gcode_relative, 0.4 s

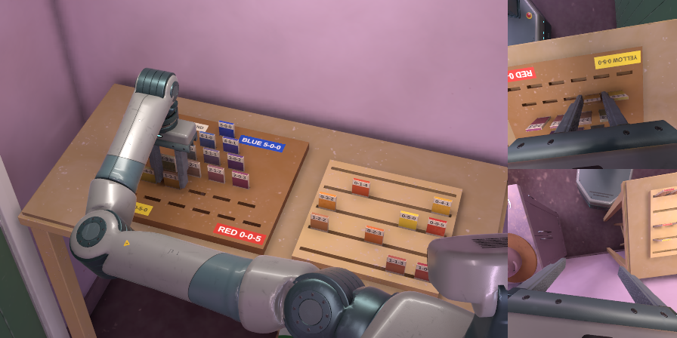R 681 -21 241, 0 0 -100, 0 100 0, 128. L 316 787 64, 0 0 -100, -29 96 0, 46. Base. Camera -500 -86 1316, 54 43 -72, 59 -81 -3

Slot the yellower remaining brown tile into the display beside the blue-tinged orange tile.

T2 G91 G1 X-0.1 Y-1.4 Z18.7 A0.0 B0.0 C0.0 S46.0
